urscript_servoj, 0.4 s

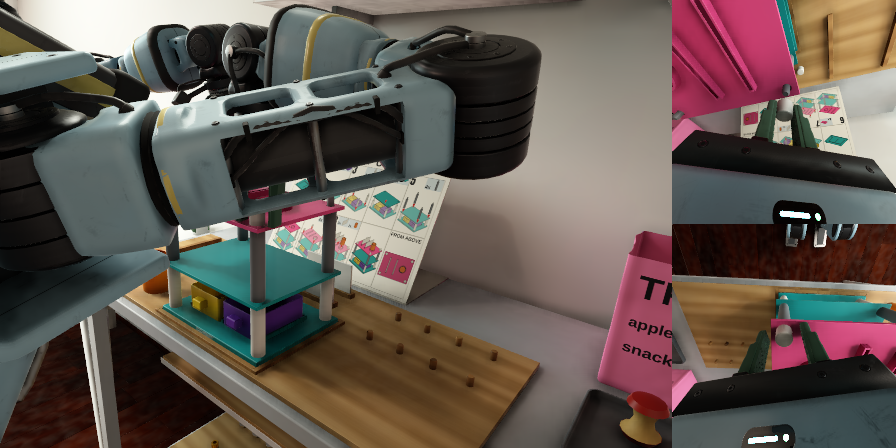R joints 133 46 -83 131 -69 96 -107, 348 -168 241, -2 0 -100, -25 97 0, 44. L joints 127 24 -78 99 91 -93 44, 514 51 274, 22 -14 -97, 52 85 -1, 21. Torso joints 403. Base. Camera -61 -621 417, 76 58 -29, 62 -78 5
servoj([2.3202, 0.8022, -1.4559, 2.2884, -1.2007, 1.6764, -1.8722]) # right
rq_move(153) # right
servoj([2.2115, 0.4245, -1.3596, 1.7289, 1.5903, -1.6293, 0.7706]) # left
rq_move(206) # left
set_torso([0.403])
set_base([0.000, 0.000, 0.0000])

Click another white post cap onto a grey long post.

servoj([2.3674, 0.7885, -1.4247, 2.2363, -1.1334, 1.7169, -1.8737]) # right
rq_move(152) # right
servoj([2.1918, 0.4366, -1.3669, 1.7560, 1.5802, -1.6198, 0.7919]) # left
rq_move(228) # left
set_base([0.000, 0.000, 0.0003])
